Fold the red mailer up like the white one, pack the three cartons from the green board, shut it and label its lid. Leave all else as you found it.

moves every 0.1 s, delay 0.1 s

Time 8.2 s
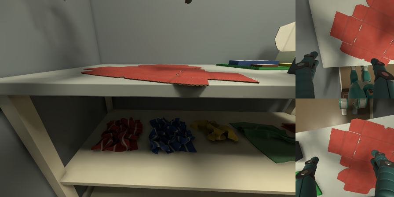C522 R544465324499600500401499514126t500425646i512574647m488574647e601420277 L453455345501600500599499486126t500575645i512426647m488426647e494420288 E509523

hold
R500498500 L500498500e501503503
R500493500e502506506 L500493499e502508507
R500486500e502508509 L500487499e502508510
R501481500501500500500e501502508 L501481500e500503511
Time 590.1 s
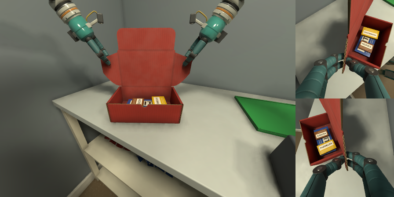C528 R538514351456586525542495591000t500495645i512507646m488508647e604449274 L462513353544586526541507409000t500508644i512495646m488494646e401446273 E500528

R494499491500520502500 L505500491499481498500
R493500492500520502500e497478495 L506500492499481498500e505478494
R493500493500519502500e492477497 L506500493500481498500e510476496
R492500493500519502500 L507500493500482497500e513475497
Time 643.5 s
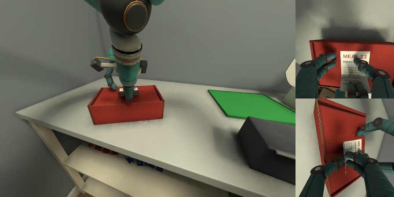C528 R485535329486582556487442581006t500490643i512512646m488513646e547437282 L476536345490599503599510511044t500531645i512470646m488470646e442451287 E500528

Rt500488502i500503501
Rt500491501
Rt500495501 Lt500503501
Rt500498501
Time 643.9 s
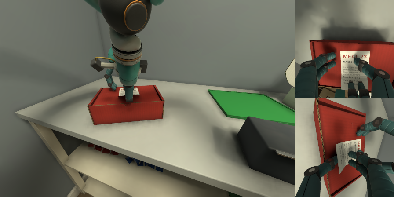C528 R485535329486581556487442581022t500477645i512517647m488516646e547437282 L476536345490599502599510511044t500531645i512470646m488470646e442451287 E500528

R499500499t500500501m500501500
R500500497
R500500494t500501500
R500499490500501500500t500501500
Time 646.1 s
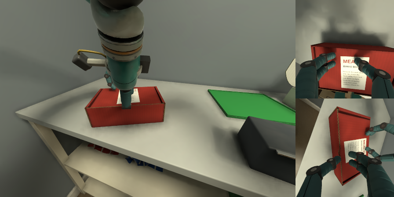C528 R488531313487584553489445583018t500482646i512517647m488517646e549429279 L475536345490599502599510511046t500533646i512470646m488470646e443449287 E500528

R539489506487500499500 L508491497501500497500t500498499
R542492513489500499500 L513496495501500496500t500498499
R542493516490500498500 L516502494501500495500
R542494519492500498500 L512507496501500495500
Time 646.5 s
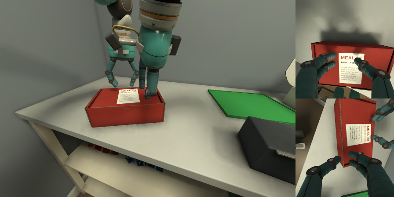C528 R506526314489593535488464593018t500482646i512517647m488517646e570424277 L479532344494600504599505511045t500532646i512470646m488470646e441446286 E500528

R541495520494500499500 L505509498
R540496521494500499500 L501511499
R538496520495500499500 L501510500
R524498512497500499500 L500506500
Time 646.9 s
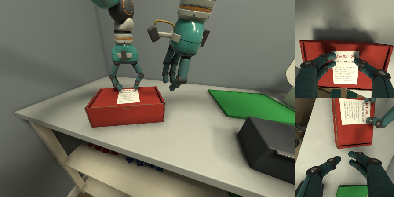C528 R523523323491596525488474596018t500482646i512517647m488517646e585428275 L482536343498600505599502511045t500532645i512470646m488470646e441448286 E500528

hold
L499502499
L500502499500500500500
L500502500
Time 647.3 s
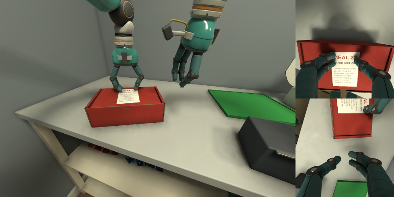C528 R527523325491597524488475596018t500482646i512517647m488517646e587429275 L482537343498600505599501511045t500532645i512470646m488470646e441448286 E500528

hold
Lt500500501
L500501500
L500495499
L500489498
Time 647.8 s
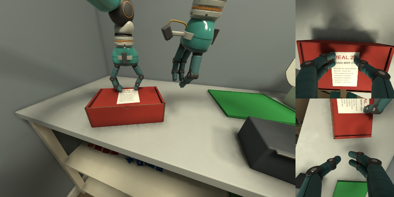C528 R527523325491597524488475596018t500482646i512517647m488517646e586429275 L482536343498600505599502511045t500531646i512470646m488470646e441448286 E500528

L501488490
L502494480
L502502479t500500499
L502506484
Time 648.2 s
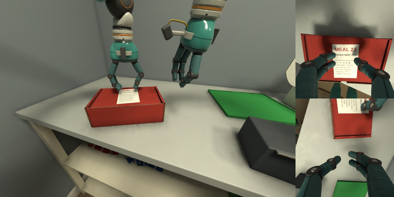C528 R527523325491597524488475596018t500482646i512517647m488517646e587429275 L483533336498600505599502511045t500532646i512470646m488470646e438442284 E500528

L501510491
L500511497
L500508499
L500502500
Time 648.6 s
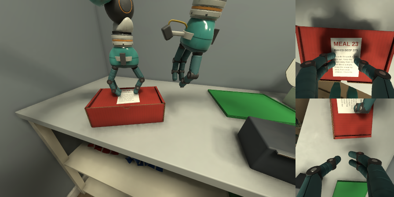C528 R527523325491597524488475596018t500482646i512517647m488517646e586429275 L483537334498600505599502511044t500531645i512470646m488470646e438443285 E500528

L500494500
L500488498
L501489489e499485495
L502495480
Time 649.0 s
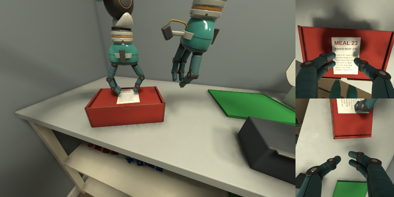C528 R527523325491597524488475596018t500482646i512517647m488517646e587428275 L483533332498600505599502511044t500531645i512470646m488470646e437439283 E500528

L503501480
L502506484
L501510491
L500510497
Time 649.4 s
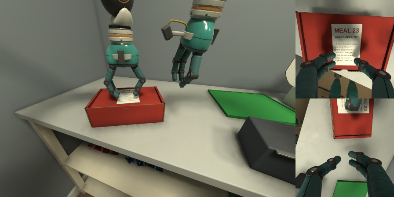C528 R527523325491597524488475596018t500482646i512517647m488517646e586429275 L484535325498600505599502511044t500531645i512470646m488470646e437436282 E500528

L500507500
hold
hold
R500498500t500496500i500504500m500504500 L500491500t500505500i500495500m500495500
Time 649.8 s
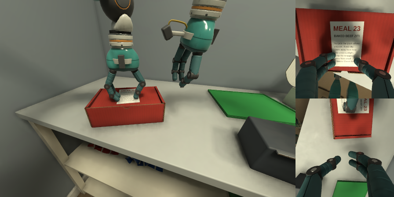C528 R527523325491597524488475596018t500482646i512517647m488517646e586429275 L484537325498600505599502511044t500531645i512470646m488470646e437437283 E500528

R500496500t500487500i500513500m500512500 L499481500t500511500i500489500m500489500
R500495500t500480500i500520500m500520500 L491474499501500497500m500490500
R500496500e499496498 L481473498502500495500
R500496500e499496498 L470471498504499492500
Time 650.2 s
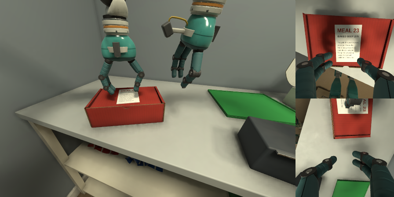C528 R527521325491597524488475596051t500465646i512533647m488533647e586428274 L480527325501600507599498511064t500541645i512460647m488460646e430431279 E500528

R500495500e500497498 L463470497505499490500
R500496500 L459470496505499490500
R500495500 L459470497506499490500
R500496500 L460470497506500490500
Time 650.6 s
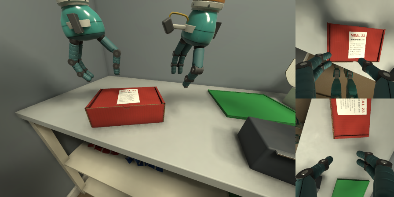C528 R527519325491597524488475596058t500462646i512537647m488537646e587427273 L464514323516597516598482512066t500542645i512459646m488459646e406426267 E500528

R500496500 L463472497505500490500
R500497500 L476483498
L492494499500500498500e493498492
hold
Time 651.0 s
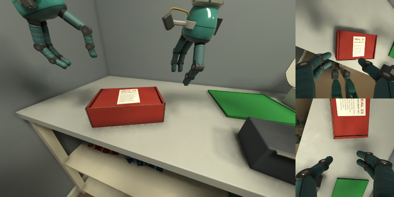C528 R527518324491597524488475596058t500462646i512537647m488537646e587426273 L454506323525595520595472510066t500542645i512459646m488459646e394426257 E500528

L501500501
hold
hold
hold
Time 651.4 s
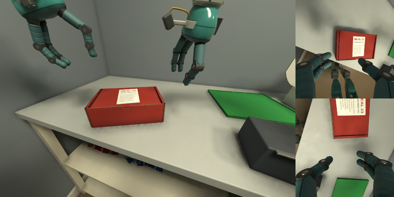C528 R527518324491597524488475596058t500462646i512537647m488537646e587426273 L454506323525595520596472510066t500542645i512459646m488459646e394425257 E500528

hold
hold
hold
hold
hold
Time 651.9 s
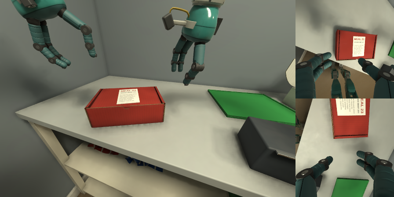C528 R527518324491597524488475596058t500462646i512537647m488537646e587426273 L454506323525595520596472511066t500542645i512459646m488459646e394425257 E500528

hold
hold
hold
hold
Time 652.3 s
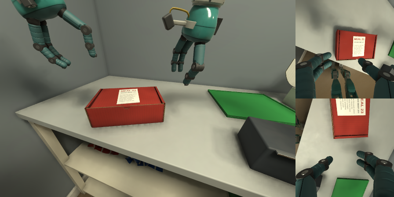C528 R527518324491597524488475596058t500462646i512537647m488537646e587426273 L454506323525595520596472511066t500542645i512459646m488459646e394425257 E500528

done
